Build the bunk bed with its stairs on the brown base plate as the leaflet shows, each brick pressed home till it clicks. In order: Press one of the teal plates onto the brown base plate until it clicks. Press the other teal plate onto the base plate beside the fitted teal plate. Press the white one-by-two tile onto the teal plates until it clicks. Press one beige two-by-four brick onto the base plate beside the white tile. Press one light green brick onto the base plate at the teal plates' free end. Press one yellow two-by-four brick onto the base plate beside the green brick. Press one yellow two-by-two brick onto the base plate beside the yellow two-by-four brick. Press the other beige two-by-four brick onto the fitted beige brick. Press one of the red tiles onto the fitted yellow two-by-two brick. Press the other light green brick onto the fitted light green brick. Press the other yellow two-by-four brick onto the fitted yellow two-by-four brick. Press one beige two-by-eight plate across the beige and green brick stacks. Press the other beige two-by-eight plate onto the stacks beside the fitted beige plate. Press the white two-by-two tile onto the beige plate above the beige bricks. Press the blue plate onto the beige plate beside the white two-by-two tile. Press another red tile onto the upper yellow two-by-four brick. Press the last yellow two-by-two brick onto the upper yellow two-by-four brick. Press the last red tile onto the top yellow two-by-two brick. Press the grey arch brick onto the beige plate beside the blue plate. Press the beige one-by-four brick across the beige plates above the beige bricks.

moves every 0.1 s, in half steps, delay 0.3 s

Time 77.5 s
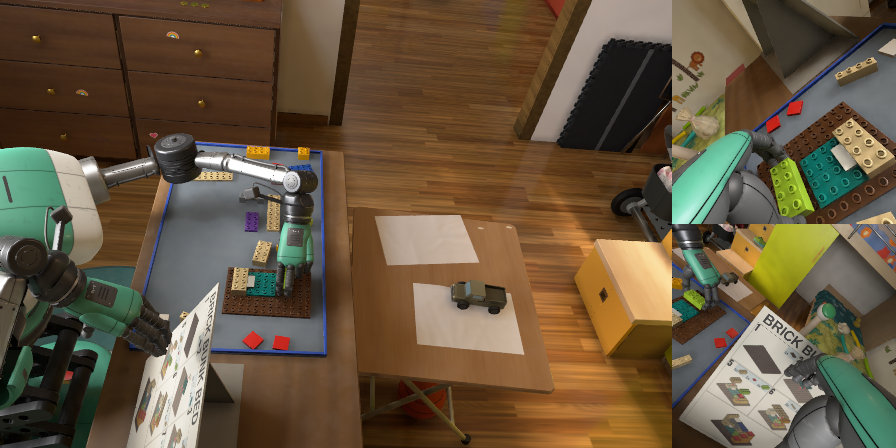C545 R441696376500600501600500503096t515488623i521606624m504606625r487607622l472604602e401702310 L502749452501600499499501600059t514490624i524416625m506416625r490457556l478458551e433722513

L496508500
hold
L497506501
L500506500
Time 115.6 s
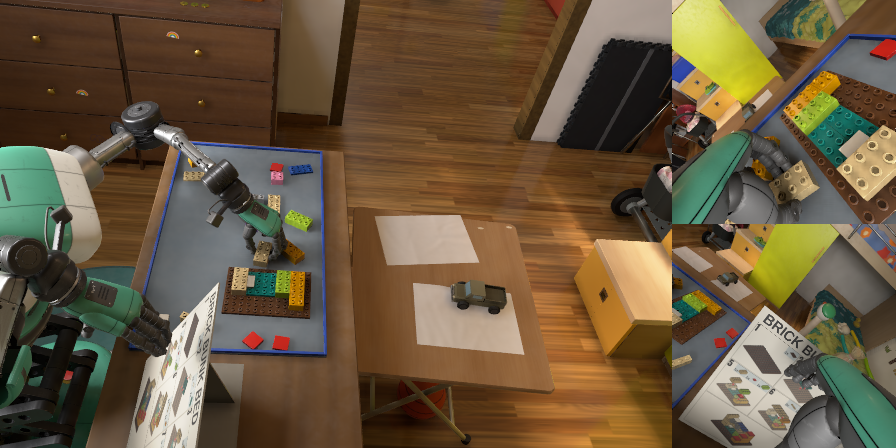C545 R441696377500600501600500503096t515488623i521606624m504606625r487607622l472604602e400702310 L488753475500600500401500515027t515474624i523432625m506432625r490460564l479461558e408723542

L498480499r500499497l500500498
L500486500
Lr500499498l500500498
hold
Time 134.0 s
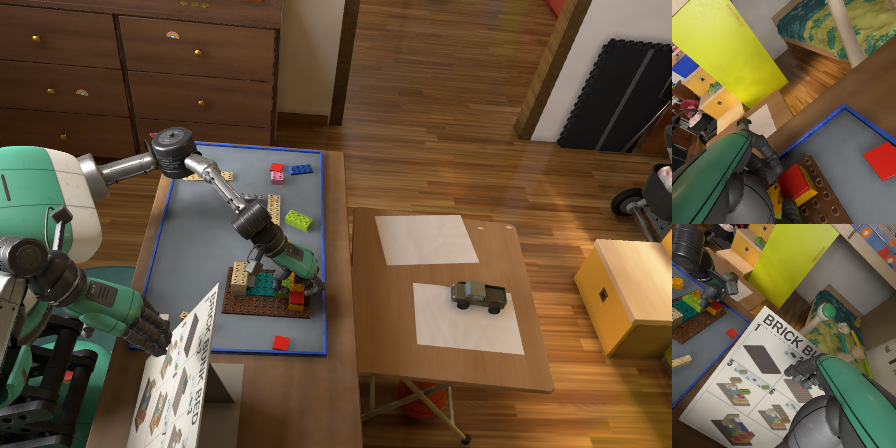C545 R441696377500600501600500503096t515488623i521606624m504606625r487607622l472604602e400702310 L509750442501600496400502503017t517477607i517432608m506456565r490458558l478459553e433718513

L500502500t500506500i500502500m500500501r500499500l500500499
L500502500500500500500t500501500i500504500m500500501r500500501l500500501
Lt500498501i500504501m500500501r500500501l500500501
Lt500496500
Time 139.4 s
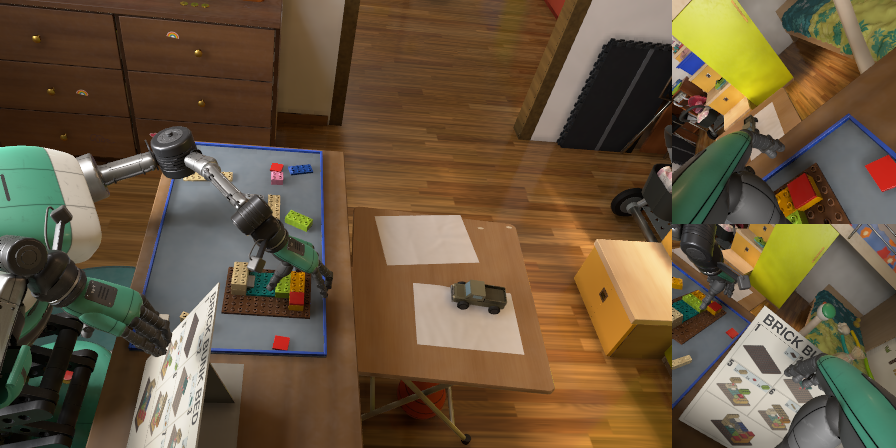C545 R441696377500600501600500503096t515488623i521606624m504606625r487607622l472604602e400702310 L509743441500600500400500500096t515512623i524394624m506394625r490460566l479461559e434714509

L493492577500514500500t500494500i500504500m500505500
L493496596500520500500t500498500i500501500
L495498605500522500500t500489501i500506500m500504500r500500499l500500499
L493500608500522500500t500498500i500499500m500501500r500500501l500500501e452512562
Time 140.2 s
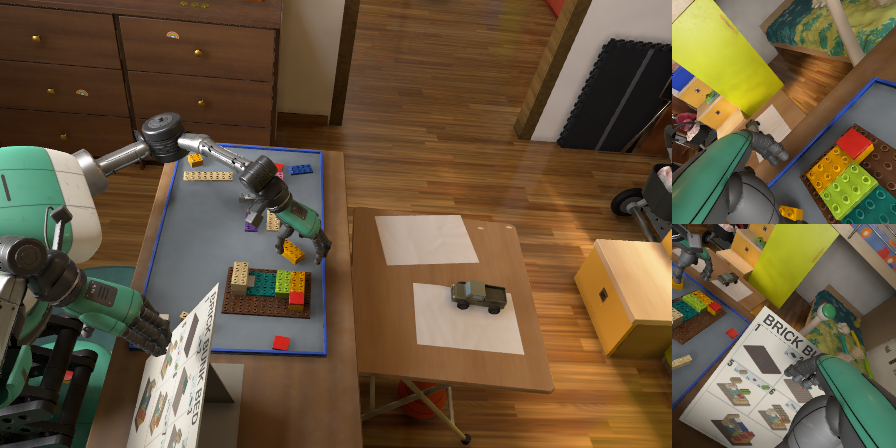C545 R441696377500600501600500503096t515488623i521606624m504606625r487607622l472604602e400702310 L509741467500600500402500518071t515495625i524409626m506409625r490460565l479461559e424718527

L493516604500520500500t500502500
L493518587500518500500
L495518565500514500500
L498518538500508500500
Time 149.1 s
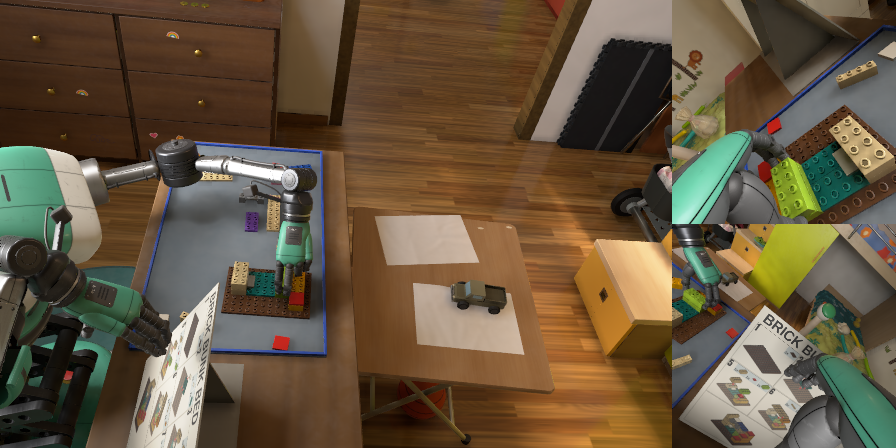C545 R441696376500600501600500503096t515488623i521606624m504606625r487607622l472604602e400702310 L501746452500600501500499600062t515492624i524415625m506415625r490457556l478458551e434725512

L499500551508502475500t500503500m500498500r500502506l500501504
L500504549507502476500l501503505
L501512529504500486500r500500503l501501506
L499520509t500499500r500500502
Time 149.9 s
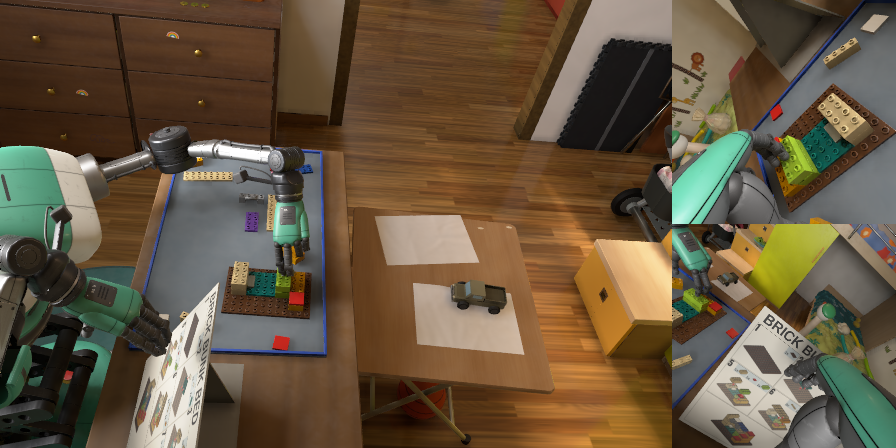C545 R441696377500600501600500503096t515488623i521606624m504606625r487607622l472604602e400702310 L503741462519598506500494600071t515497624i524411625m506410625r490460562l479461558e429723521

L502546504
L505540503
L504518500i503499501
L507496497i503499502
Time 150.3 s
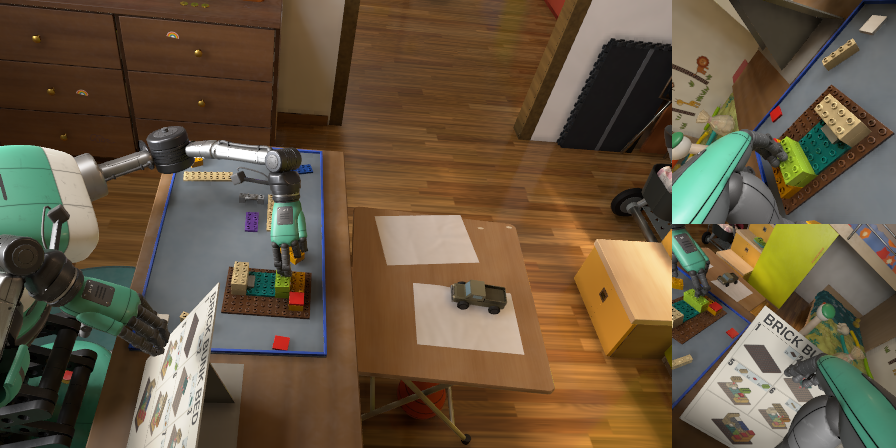C545 R440696377501600501600499503096t515488623i521606624m504606625r487607622l472604602e400702310 L502742462520598503500497600070t515496624i522410624m506410625r490460565l478461560e428725523

L505484496i504500501
L502476497i503500501
L498480499
Li499500500
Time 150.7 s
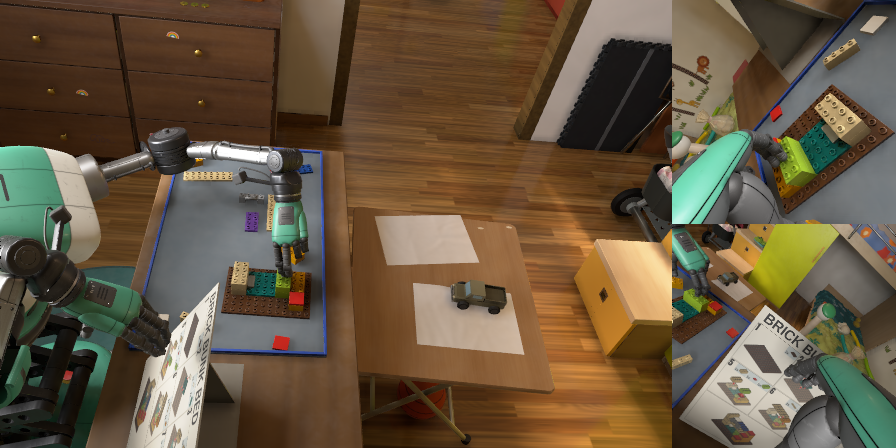C545 R441696377500600501600500503096t515488623i521606624m504606625r487607622l472604602e400702310 L502742462519598503500497600071t515496624i523410625m506410625r490460566l478461560e428725522

hold
hold
hold
L499496502500496500500t500502500i500498499m500498500
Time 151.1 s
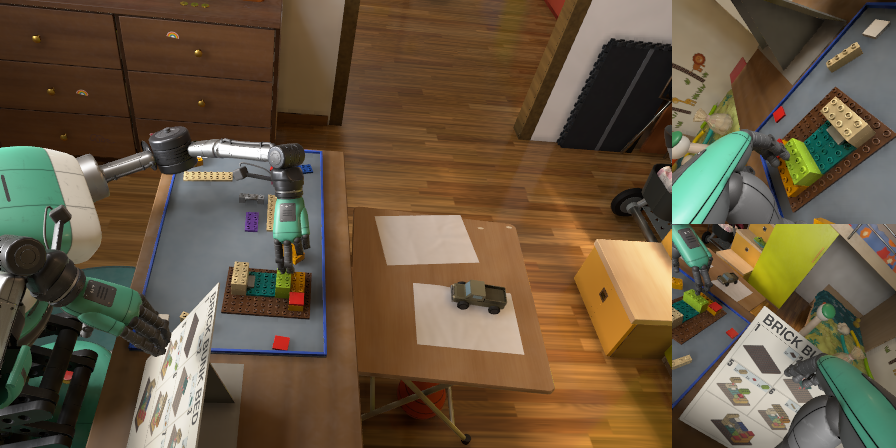C545 R440696376501600501600499503096t515488623i521606624m504606625r487607622l472604602e400702310 L503739462519598506500494600071t515496624i525410626m506410625r490460566l478461560e429722520

L500492507499490502500e496484502
L502494513498480503500
L501498517497472505500
L501502522496468507500
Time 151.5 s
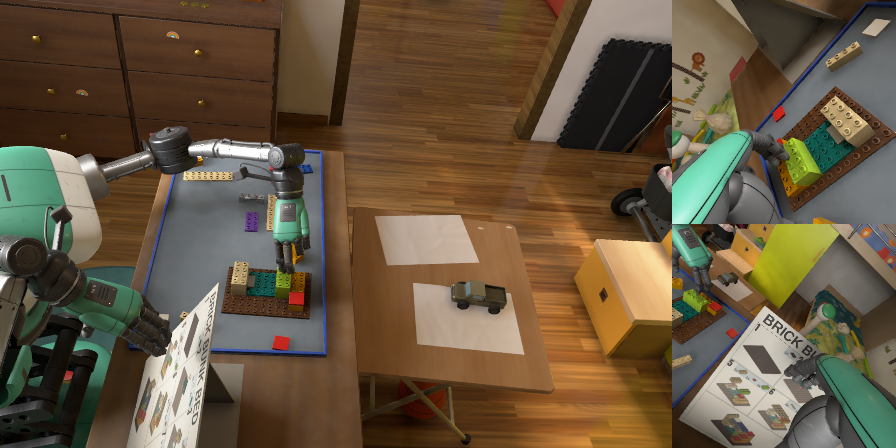C545 R441696377500600501600499503096t515488623i521606624m504606625r487607622l472604602e400702310 L503739462519598507499493600071t515496624i524410626m506410625r490460566l478461560e429722520

L502504524496466507500
L500508523496464507500
L500510523496464507500
L502510524494464506500
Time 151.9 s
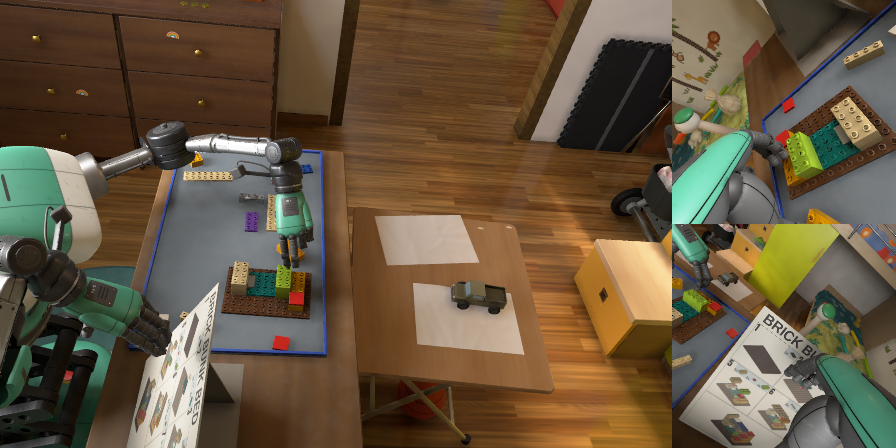C545 R441696377500600501600500503096t515488623i521606624m504606625r487607622l472604602e400702310 L503737465514599508482495598074t515498624i524408625m506409625r490460566l478461560e427721523

L503512523494464506500e481494519
L502514524494464506500
L500514523492464505500
L500516523492464505500
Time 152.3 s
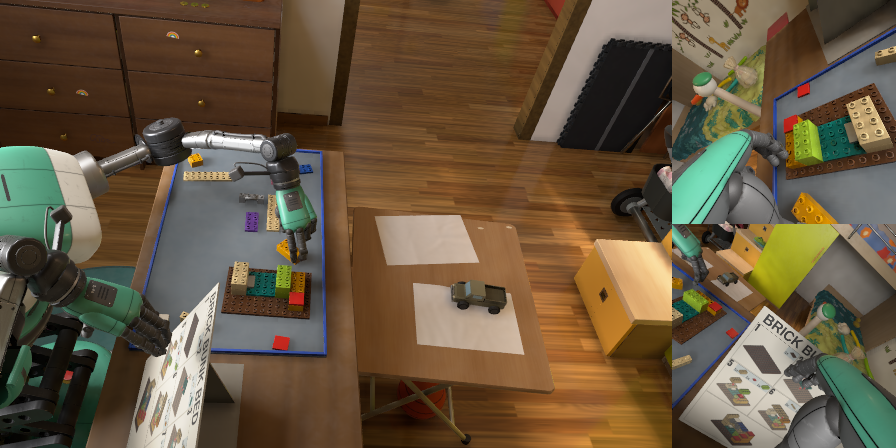C545 R441696377500600501600500503096t515488623i521606624m504606625r487607622l472604602e400702310 L503738470507600507457497590074t515498624i524408625m506409625r490460566l478461560e424722528

L501518522493468503500
L500520516495474501500
L499522513495480501500
L499522509
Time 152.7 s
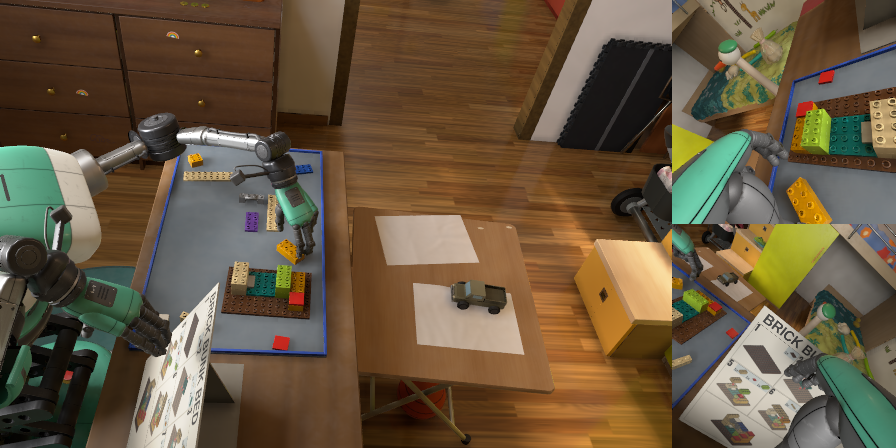C545 R441696377500600501600500503096t515488623i521606624m504606625r487607622l472604602e400702310 L504741475502600503435499576074t515498624i524408625m506409625r490460566l478461560e420722532

L499520502500496500500
L500514500
L500508500
hold
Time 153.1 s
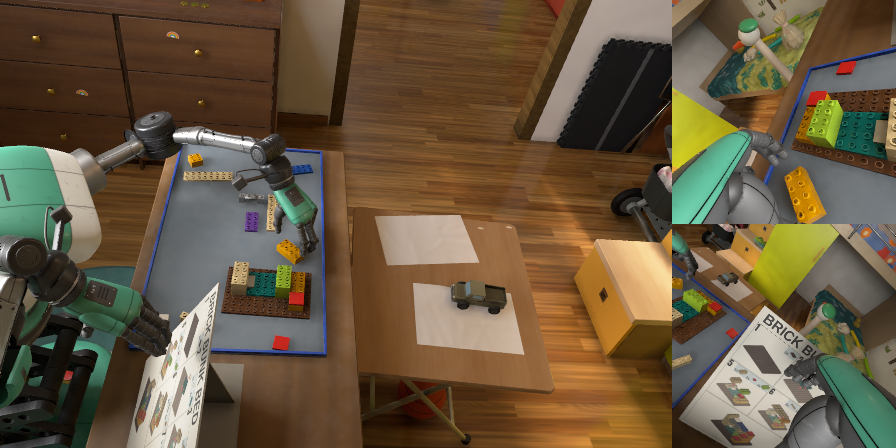C545 R441696377500600501600500503096t515488623i521606624m504606625r487607622l472604602e400702310 L504744478500600500425501566074t515498624i524408625m506409625r490460566l478461560e417724535

hold
hold
L500512500
L500524500499502502500
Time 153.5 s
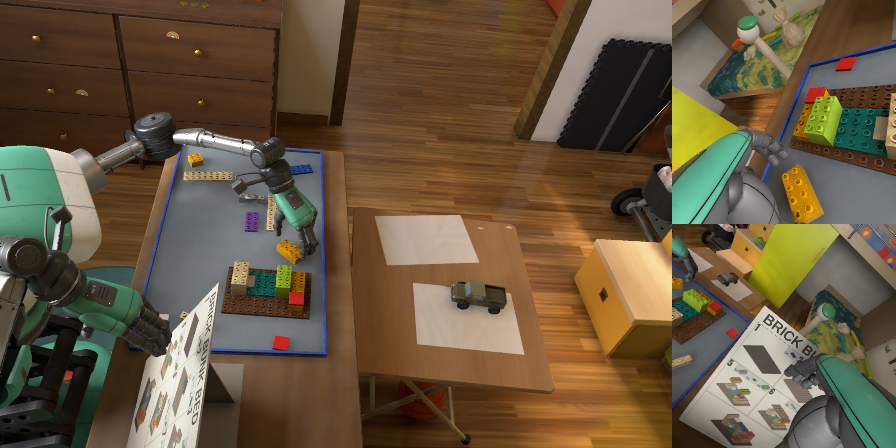C545 R441696377500600501600500503096t515488623i521606624m504606625r487607622l472604602e400702310 L504747478500600500425500566074t515498624i524408625m506409625r490460566l478461560e417725535

L502530501
L502528501
L500520500
L498514499
L498508499
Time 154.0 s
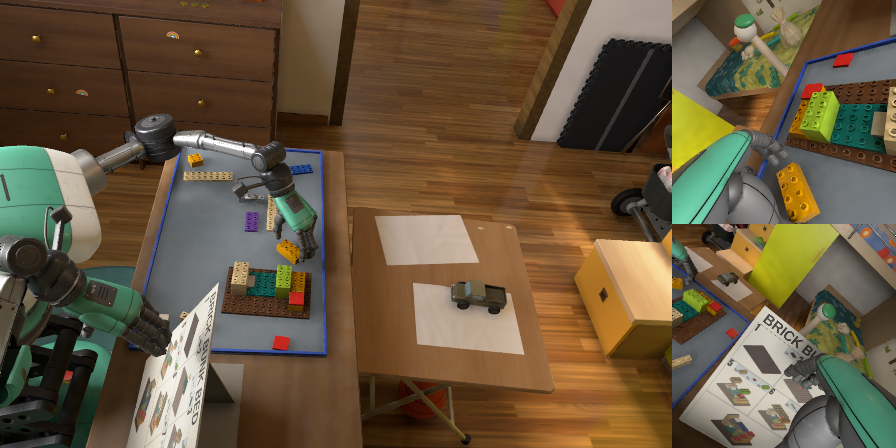C545 R441696377500600501600499503096t515488623i521606624m504606625r487607622l472604602e400702310 L504750478500600500425500566074t515498624i524408625m506409625r490460566l478461560e417726536

hold
hold
Lt500497500i500504500m500503500
Lt500495500i500507500m500505500
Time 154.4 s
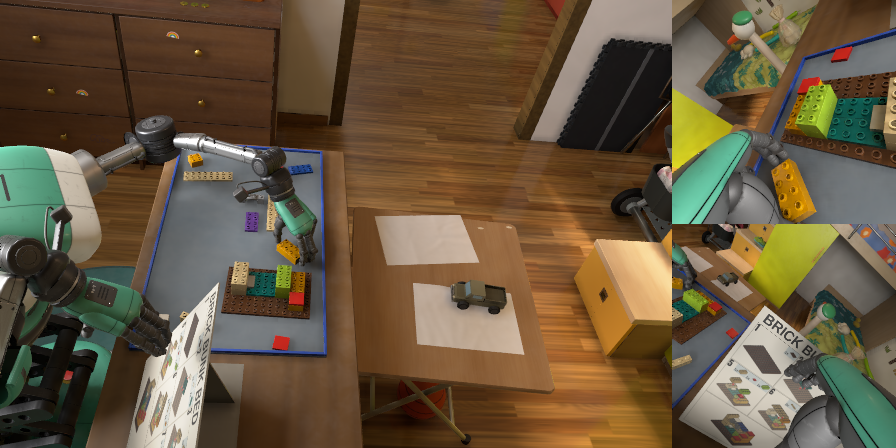C545 R441696377500600501600500503096t515488623i521606624m504606625r487607622l472604602e400702310 L504753478500600500425500567074t515498624i524408625m506409625r490460566l478461560e417727536

Lt500495500i500507500m500505500
Lt500495500i500506500m500505500
Lt500495500i500506500m500505500
Lt501500500i500501500m500505500
Li500501500m500500501
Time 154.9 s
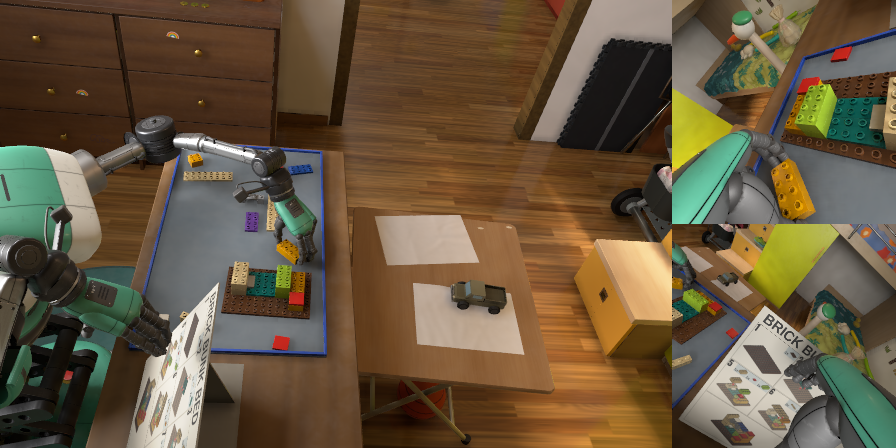C545 R441696377500600501600500503096t515488623i521606624m504606625r487607622l472604602e400702310 L504753478500600500425500567065t515494624i524414625m506413625r490460566l478461560e417727536

Lt500493500i499503500m500502500
Lt500485499i499506500m500504499r500500497l500500497
Lt500482499i499508500m500508498l501500497
Li500509500r500500497
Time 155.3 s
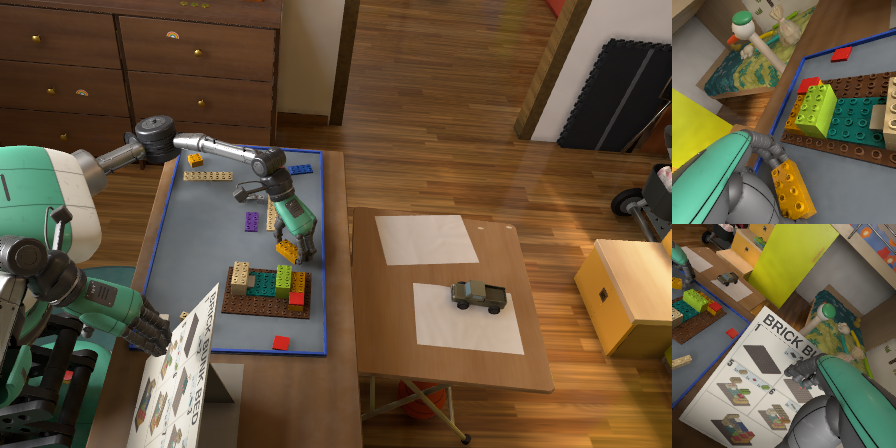C545 R441696377500600501600500503096t515488623i521606624m504606625r487607622l472604602e400702310 L504753478500600500425500567062t515494624i524417625m506417626r490460566l478461560e417727536

L500496500t501483499i500510500m500509499r500500497l501499498
L500492500l501500498
L500484500i499510499r500500497l500500498e501484498
L499480502i499509499r500500497l500500498
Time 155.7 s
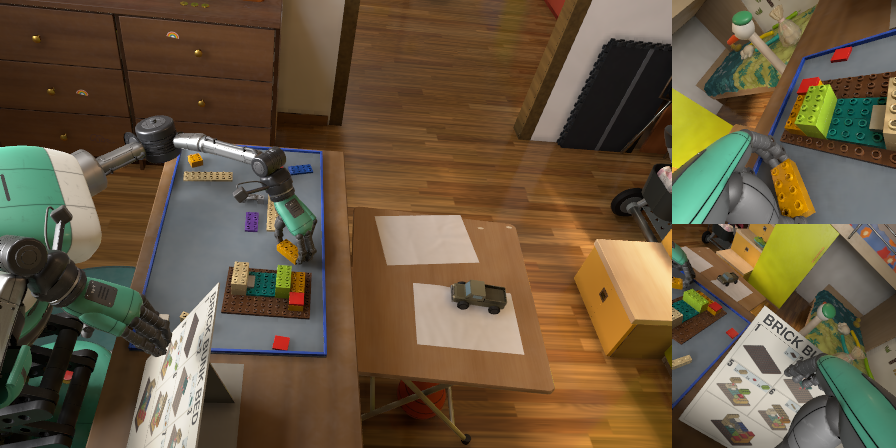C545 R441696377500600501600500503096t515488623i521606624m504606625r487607622l472604602e400702310 L504753478500600500425500567059t515491624i524417625m506417625r490460563l479461557e417727536

L499486502
Lr500499498l500499498
hold
hold
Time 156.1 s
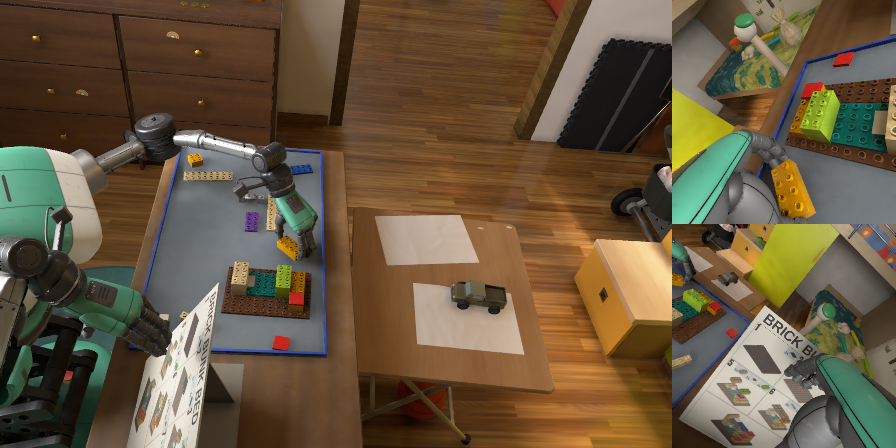C545 R441696376500600501600500503096t515488623i521606624m504606625r487607622l472604602e400702310 L504749478500600500425500567059t515491624i524418625m507418625r490460559l479460554e417726536

L501486498500502500500r499499499l500499499
L500468496500506500500
L503454483500514500500
L507452474500524500500r500499499l500500499
L509460466499532502500
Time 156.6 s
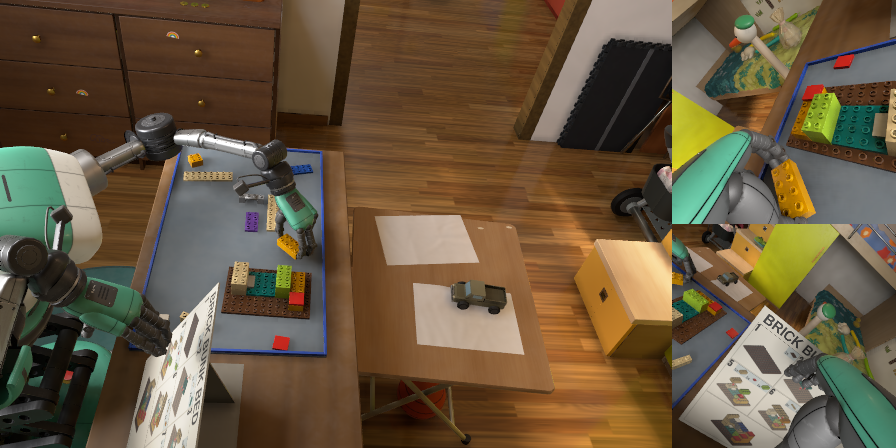C545 R441696377500600501600500503096t515488623i521606624m504606625r487607622l472604602e400702310 L504749478500600500426500567059t515491624i524418625m507418625r490459557l478459552e417725535

L510470461499536502500
L511482460500536500500
L511488460500536500500
L510492461499536502500
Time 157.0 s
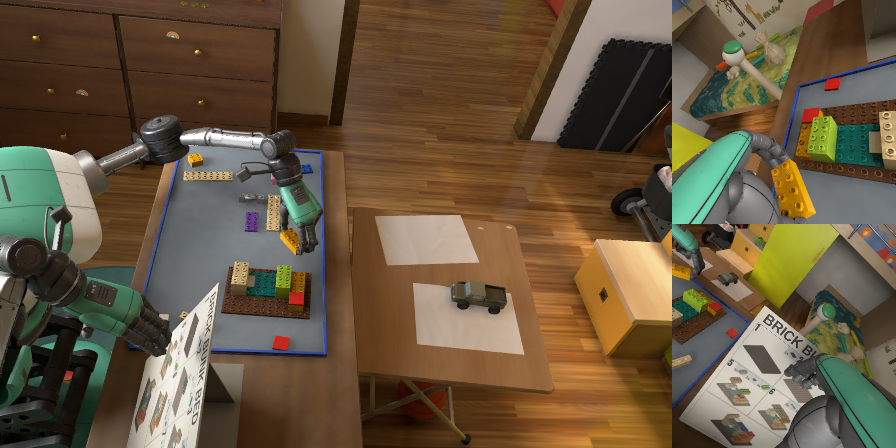C545 R441696377500600501600500503096t515488623i521606624m504606625r487607622l472604602e400702310 L506738472499600499439500580059t515491624i524418625m507418625r490458556l478458551e423722529

L510496461499536502500e532480444
L510498461500536500500
L511500460500536500500
L510504461500536500500
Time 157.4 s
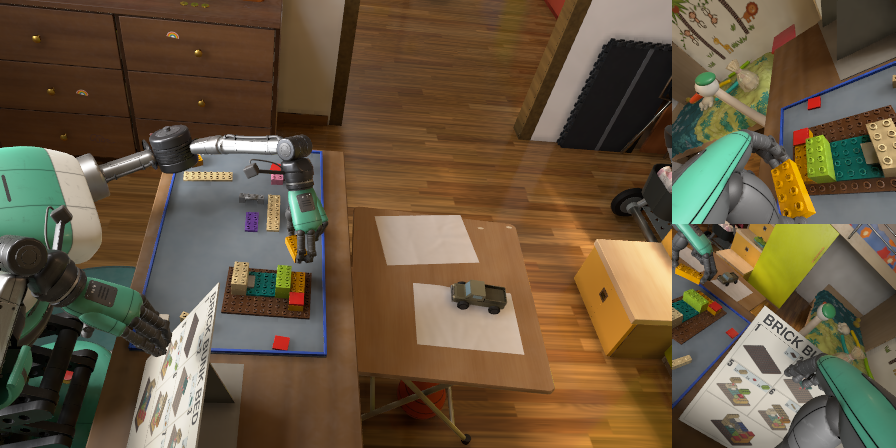C545 R441696377500600500600500503096t515488623i521606624m504606625r487607622l472604602e400702310 L507735464498600499462500593059t515491624i524418625m507418625r490458556l478458551e430720519

L509508463500532500500
L506512471500526500500
L504514479502520501500
L502516489
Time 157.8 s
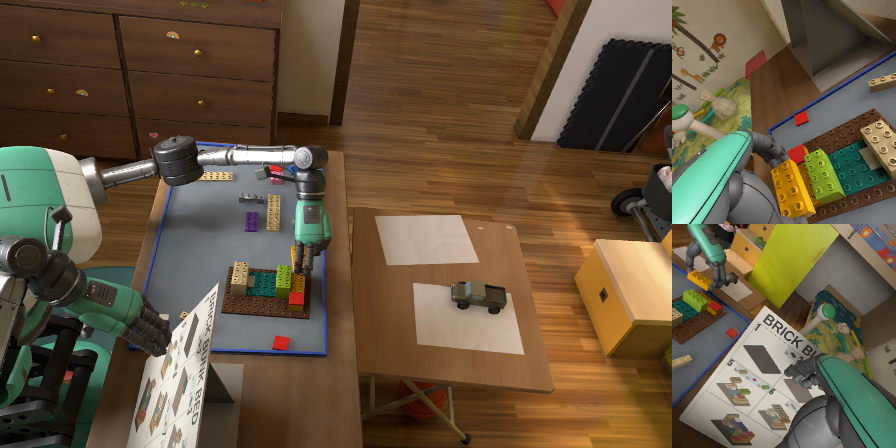C545 R441696376500600501600500503096t515488623i521606624m504606625r487607622l472604602e400702310 L509736456497600500487499599059t515491624i524418625m507418625r490458556l478458551e436718505

L500516496
L499512502500500500500
L499508502
hold
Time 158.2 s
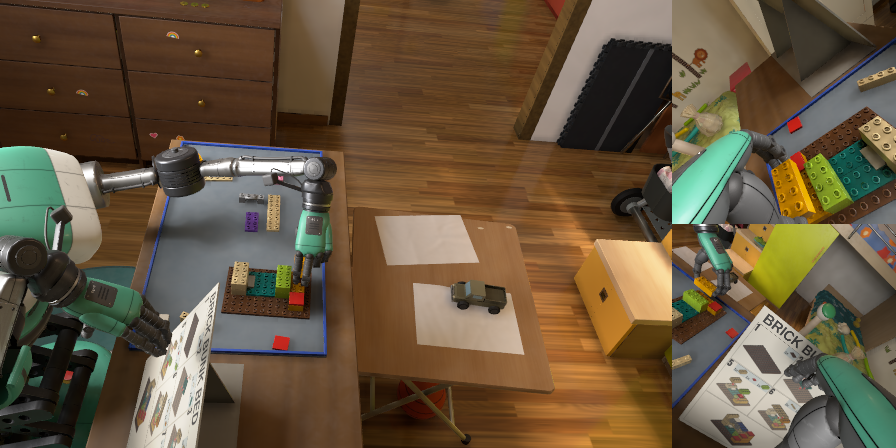C545 R441696376500600501600500503096t515488623i521606624m504606625r487607622l472604602e400702310 L510738452497600501499499600059t515491624i524418625m507418625r490458556l478458551e438716495

hold
hold
L496504500497500501500
L494506499496500502500
L494514499
